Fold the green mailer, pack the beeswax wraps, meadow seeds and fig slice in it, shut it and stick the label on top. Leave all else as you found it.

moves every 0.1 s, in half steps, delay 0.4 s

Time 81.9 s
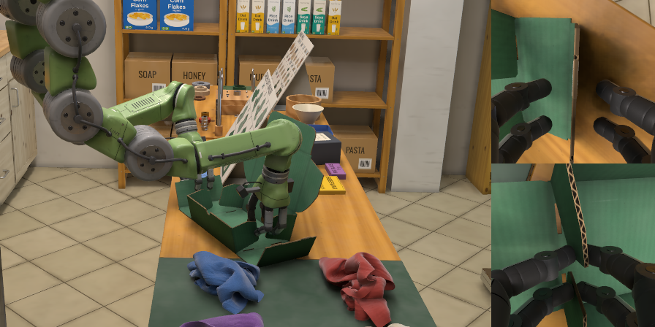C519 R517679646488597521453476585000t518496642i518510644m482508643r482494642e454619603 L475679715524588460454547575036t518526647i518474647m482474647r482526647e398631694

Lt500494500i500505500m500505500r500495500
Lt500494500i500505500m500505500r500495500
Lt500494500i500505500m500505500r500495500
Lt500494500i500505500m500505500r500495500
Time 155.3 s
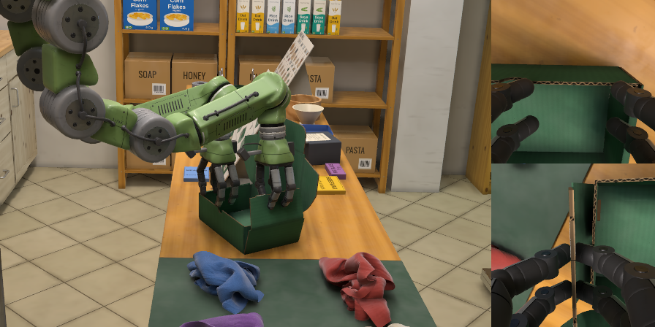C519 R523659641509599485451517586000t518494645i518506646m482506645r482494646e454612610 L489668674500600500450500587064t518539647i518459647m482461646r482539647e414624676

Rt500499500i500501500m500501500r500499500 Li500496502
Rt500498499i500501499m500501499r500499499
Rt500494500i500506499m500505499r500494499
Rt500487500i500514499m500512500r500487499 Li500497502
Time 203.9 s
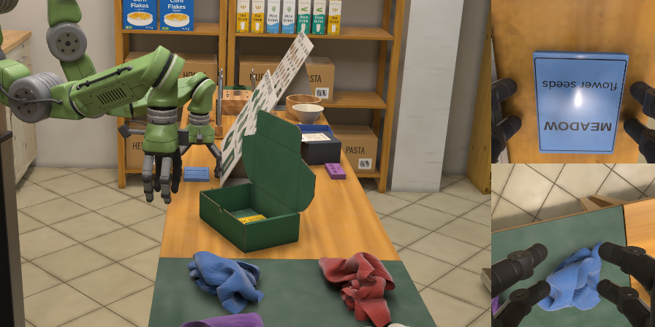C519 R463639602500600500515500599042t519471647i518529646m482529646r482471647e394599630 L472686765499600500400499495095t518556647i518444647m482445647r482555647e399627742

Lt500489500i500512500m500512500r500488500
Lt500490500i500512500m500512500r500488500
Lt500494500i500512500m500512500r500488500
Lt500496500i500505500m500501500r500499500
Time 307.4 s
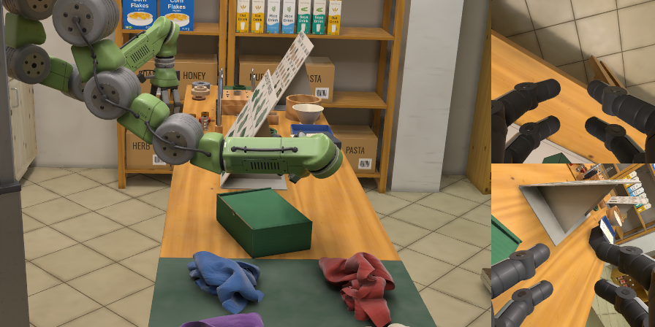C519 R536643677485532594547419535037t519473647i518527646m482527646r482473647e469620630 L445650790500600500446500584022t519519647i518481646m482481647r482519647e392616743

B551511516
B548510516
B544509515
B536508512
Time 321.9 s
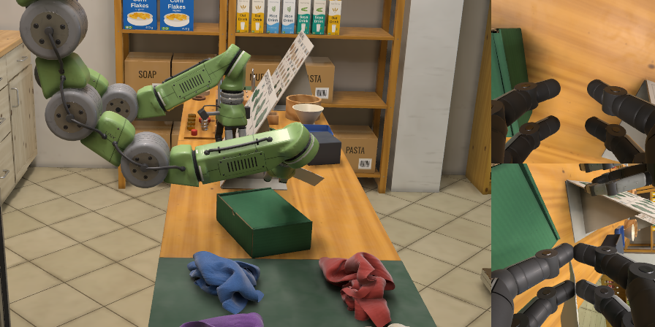C519 R519645662486550585506414551000t519494646i518507646m482508646r482495646e449624604 L499655705500600500465500594022t519519647i518481646m482481647r482519647e428620699

R479502494 L506498488499498498500
L498498501
hold
R497498503500498500500 Le493462501
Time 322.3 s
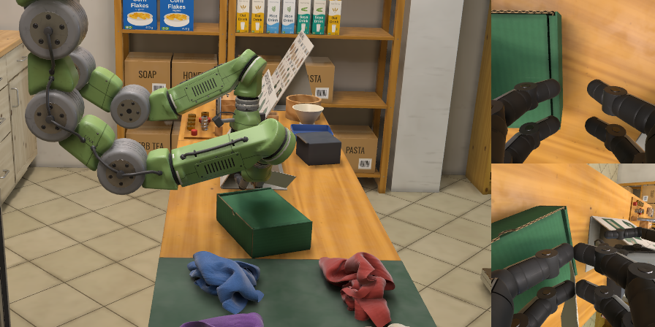C519 R502648655479558578485419556000t519494646i518507646m482508646r482495646e439627603 L507656693499600500463500593022t519519647i518481646m482481647r482519647e435619695

hold
hold
hold
L497498500
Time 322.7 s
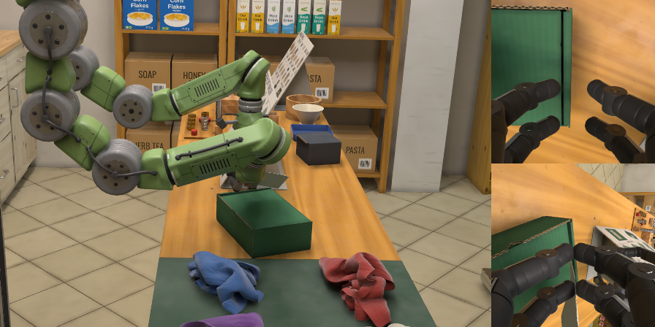C519 R501649655478559578484419557000t519494646i518507646m482508646r482495646e440627603 L508656693500600500462500593022t519519647i518481646m482481647r482519647e435619695

R500512503
R501532504
R501546507
R501550507499498498500
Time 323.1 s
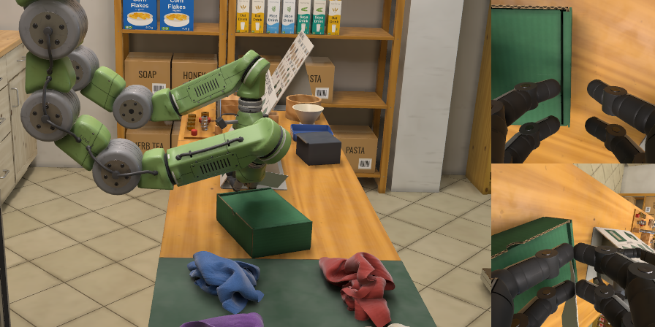C519 R501649655477559578483419556000t519494646i518507646m482508646r482495646e440626603 L508656693500600500462500593022t519519647i518481646m482481647r482519647e435619696

R503546503 L506498488
R503538495496500498500 L521500465
R501530489493500498500 L532502448
R503524487493500498500 L536502440
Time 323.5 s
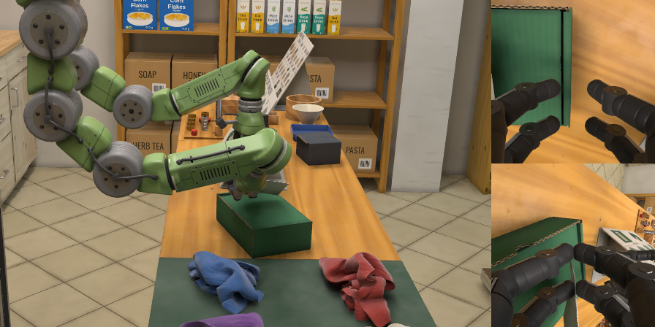C519 R502656656477559578483419556000t519494646i518507646m482508646r482495646e440628603 L508656693500600500462500593022t519519647i518481646m482481647r482519647e435619695

R501522489493500498500 L534500441500498500500
R501518492493500498500 L534502441
R501512494 L532508441
R499506498 L527516442
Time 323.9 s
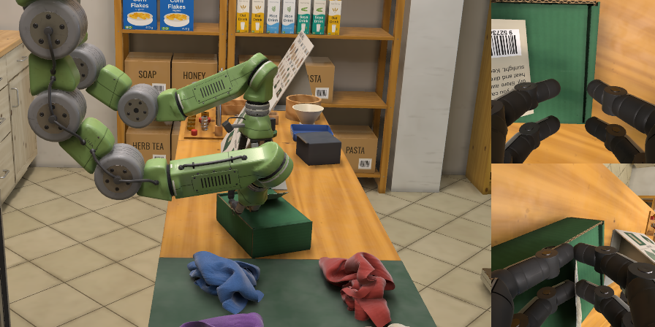C519 R503664655476561575482421559000t519494646i518507646m482508646r482495646e440629603 L513657685500600500462500593022t519519647i518481646m482481647r482519647e439618693

L519516456
L508508478
L499500496
hold
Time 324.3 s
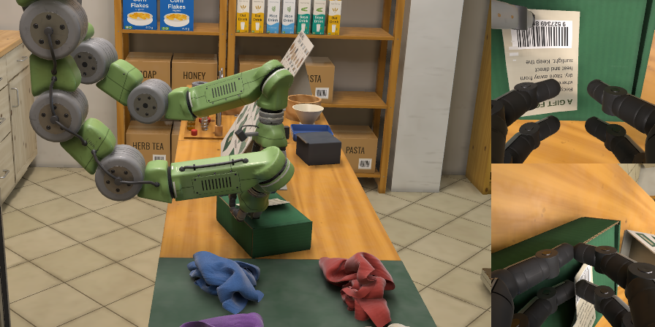C519 R503668653477564573481423561000t519494646i518507646m482508646r482495646e441630603 L520658673499600500461499592022t519519647i518481646m482481647r482519647e446613687

hold
hold
L499516498
L499534496
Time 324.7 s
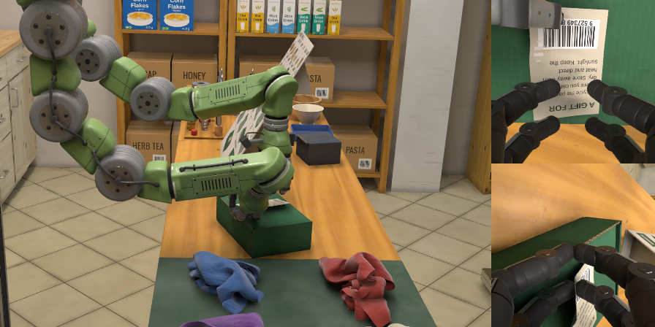C519 R503668653477564573481423561000t519494646i518507646m482508646r482495646e441630603 L522660668499600500461500592022t519519647i518481646m482481647r482519647e448611684

L498536494
L497526497
L497518500
L497516503
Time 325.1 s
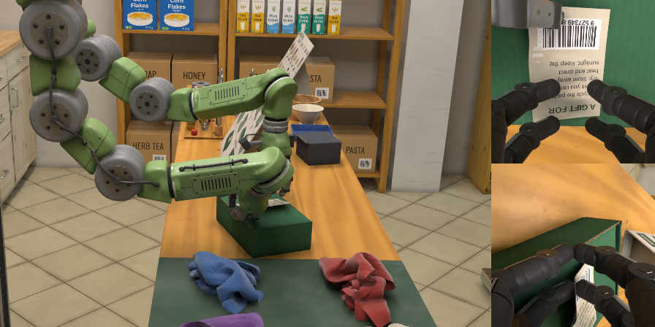C519 R503668653477564573481423561000t519494646i518507646m482508646r482495646e441630603 L522663668499600500461500592022t519519647i518481646m482481647r482519647e448612684

hold
hold
hold
R497496500
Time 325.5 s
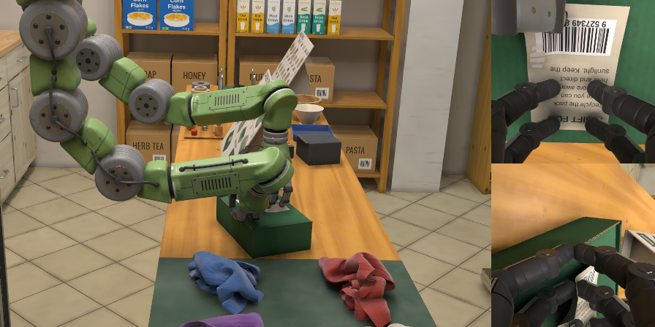C519 R503668653477564573481423561000t519494646i518507646m482508646r482495646e441630603 L523668667499600500461500592022t519519647i518481646m482481646r482519646e447613684

R497494500t500499500i500499499m500499499r500501499
R498494501t500491501i500507500m500507500r500492500 Lr500500501
R498492501t500485501i500514501m500513500r500485500
R497492500t500486501i500514501m500514501r500485500
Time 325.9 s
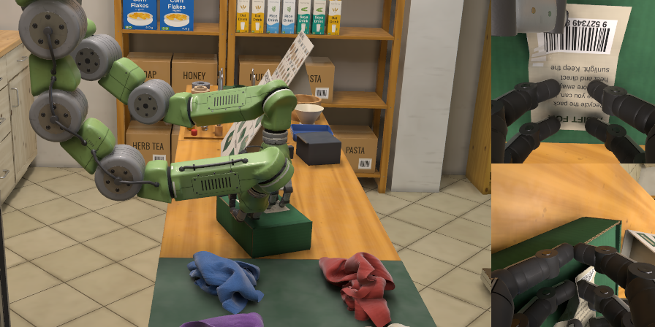C519 R503667653477564573481423561000t519494646i518507646m482508646r482494646e441630603 L523668667500600500461500592022t519519647i518481646m482481646r482519646e447613684

R497494500499500498500t500492500r500485500
Rm500504500r500487501
R497496497r500487501 Lr500502501
R499496496r500487501 Lm500500501
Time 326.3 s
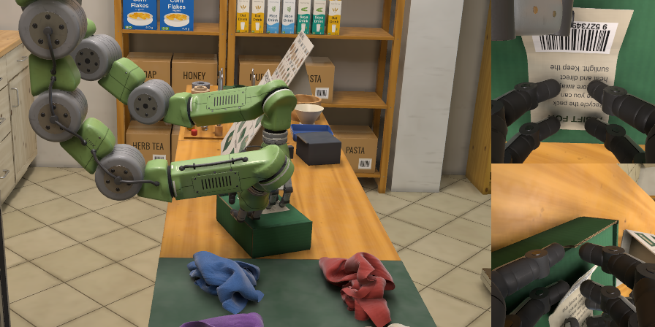C519 R503666653477564573481423561017t519483647i518516646m482516646r482487646e441630603 L523668667500600500461500592022t519519647i518481646m482481646r482518646e447613684

R501496494r500488501 Lr500503501
R503498487r500489501
R505498478
R508498468 Lr500503501
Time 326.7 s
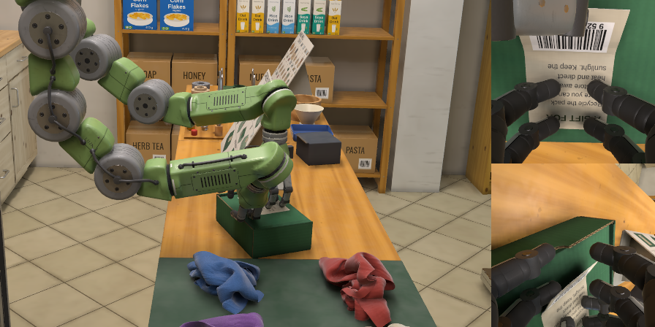C519 R503665654477565573480424562028t519478647i518522647m482522647r482479646e440629603 L523668667500600500461500592022t519519647i518481646m482480646r482518646e447613684

R511498460 Lm500501500
R513494453r500495501
R517486445 Lr500503501
R517476445r500498500
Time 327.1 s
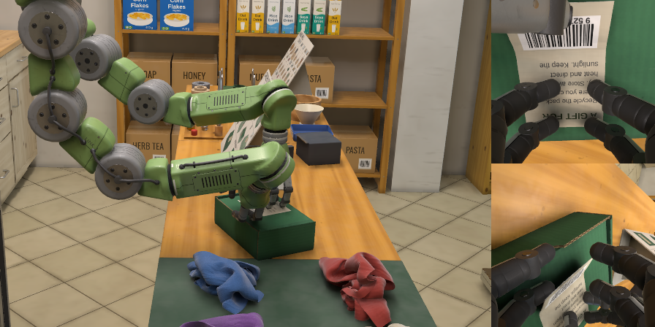C519 R504665651477565573480424561028t519478647i518522647m482522647r482475646e441629603 L523668667501600499461501592022t519519647i518481646m482480647r482519646e447613684

R515470449r500501499 Lm500501500
R508478468r500504499 Lr500501500
R501490486r500504499 Lr500499499
Rr500504499
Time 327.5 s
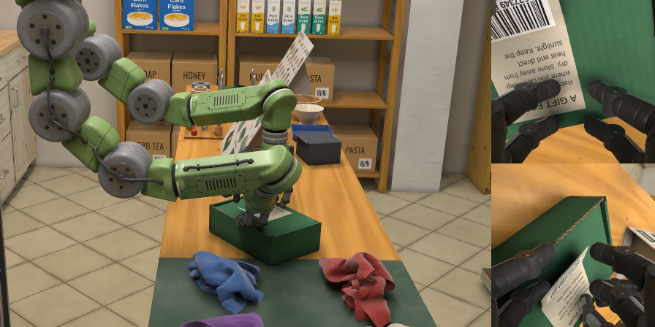C519 R507663641477564573480423561028t519478647i518522647m482522647r482470648e444627600 L523668667500600499461501592022t519519647i518481646m482480647r482518646e447613684

Rr500504499 Lt500503501r500499500
Rr500504499
hold
Rr500503499 Lt499504501i500500501
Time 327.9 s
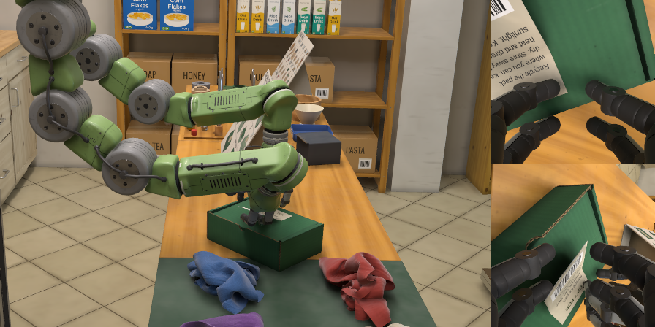C519 R509660636477564573481423561028t519478647i518522647m482522647r482474647e446624598 L523668667500600499461501592021t519517646i518481646m482481647r482520647e447613684

hold
R498500501 L496496501
R497504503r500502499 L493476495t500504501
R497506503 L494468477t500501500
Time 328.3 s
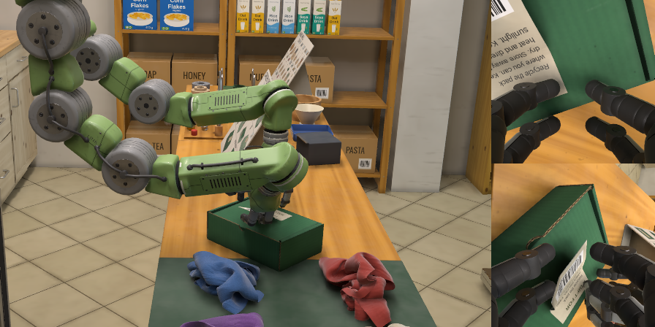C519 R509660635477564573481424561028t519478647i518522647m482522647r482477647e446624598 L523668667500600499461500592021t519517646i518481646m482481647r482520647e448613684

R497506503 L492478452t501498500
R498506504 L489494439
R498508504 L489502439
R498506504r500500501 L493510457
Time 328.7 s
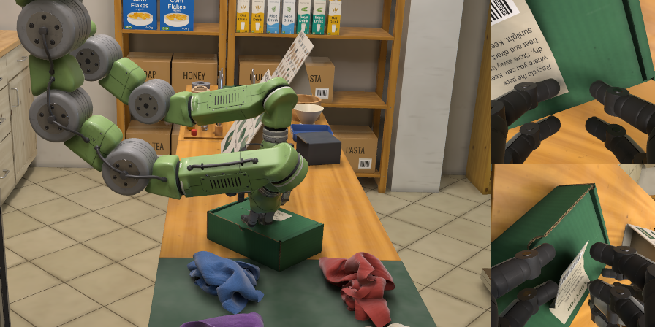C519 R509661636477565573481424562028t519478647i518522647m482522647r482479646e446625598 L522665665500600500461500592025t518522647i518481647m482481647r482519647e448612683

Rr500499501 L496518480
L496520495
Rr500498500 L496522501
Rr500498501 L496516501
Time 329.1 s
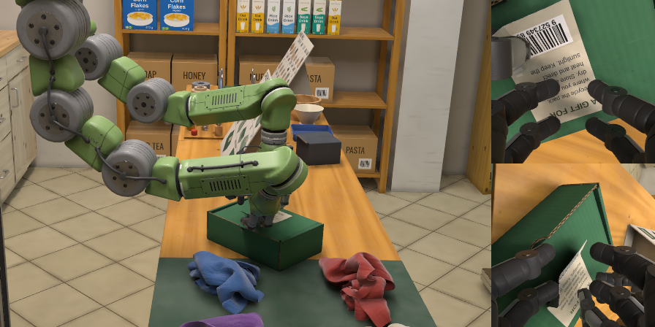C519 R509662636477565573481424562028t519478647i518522647m482522647r482479646e446625598 L521665654499600500461500592023t519519647i518481647m482481647r482519647e448611678

hold
Rr500498501 L496512501m500499500
hold
hold
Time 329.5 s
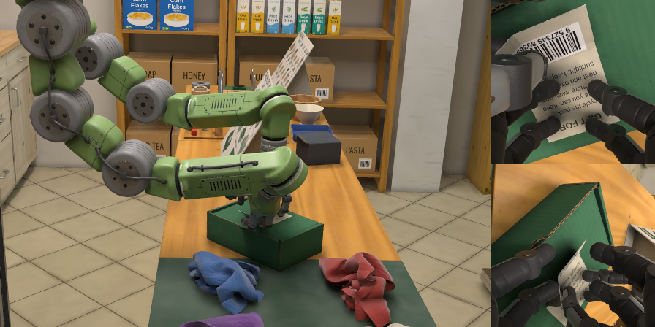C519 R509662636477565573481424562028t519478647i518522647m482522647r482478646e446625598 L521668652500600500461500592023t519519647i518481647m482481646r482519646e448610676

hold
Lt499500499i500500499r500499501
R501502502
Rr500498500
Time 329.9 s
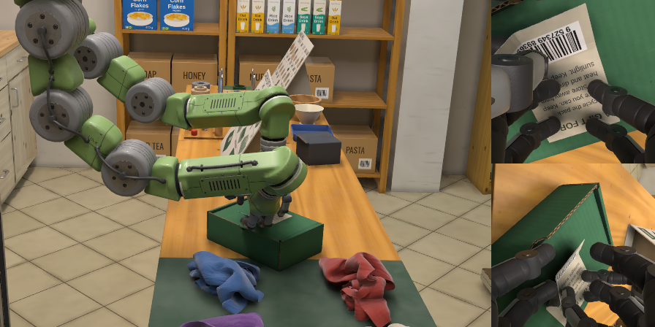C519 R509662636477565573481424562028t519478647i518522647m482522647r482478647e446625598 L521668652500600500461500592023t519519647i518481647m482481646r482520646e448610676

Rr500498500
Lm500498501
hold
R498500501
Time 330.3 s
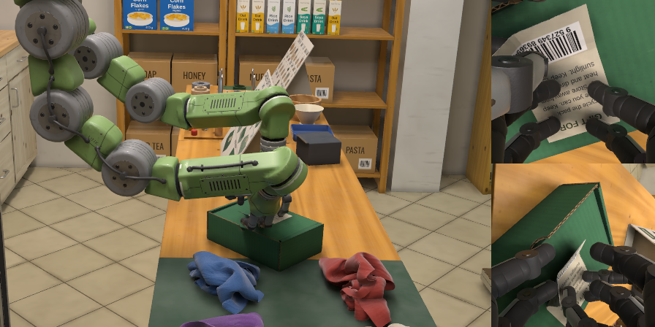C519 R509662636477565573481424562028t519478647i518522647m482522647r482478647e447625598 L521668652501600501461500592022t518519646i518481646m482481646r482520646e448610676

R497500497
R498500491r500500501 Lt501500501r500498502
R498500488r500501500
R500498487 Lm500498501
